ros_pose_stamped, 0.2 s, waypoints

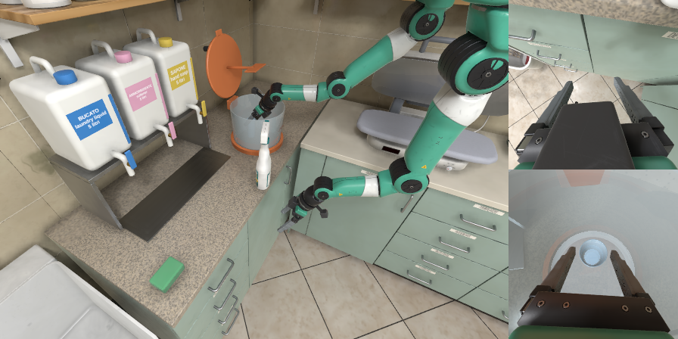R 562 -244 981, 52 -29 -80, -49 -87 0, 68. L 329 200 828, 48 0 -88, 0 -100 0, 80. Base. Camera 311 777 1618, 17 -72 -68, -97 -23 1
right_pose: {position: {x: 0.5621, y: -0.2442, z: 0.9814}, orientation: {x: 0.919, y: -0.238, z: 0.305, w: 0.080}}
right_gripper: {position: 0.0680}
left_pose: {position: {x: 0.3291, y: 0.1996, z: 0.8280}, orientation: {x: -0.969, y: 0.000, z: -0.247, w: 0.000}}
left_gripper: {position: 0.0800}
base: {forward: 0.0000, left: 0.0000, turn_left: 0.000}

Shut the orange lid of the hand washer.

right_pose: {position: {x: 0.5625, y: -0.2445, z: 0.9824}, orientation: {x: 0.919, y: -0.238, z: 0.305, w: 0.080}}
left_pose: {position: {x: 0.3292, y: 0.2000, z: 0.8279}, orientation: {x: -0.969, y: 0.000, z: -0.247, w: 0.000}}
base: {forward: 0.0001, left: 0.0004, turn_left: 0.000}
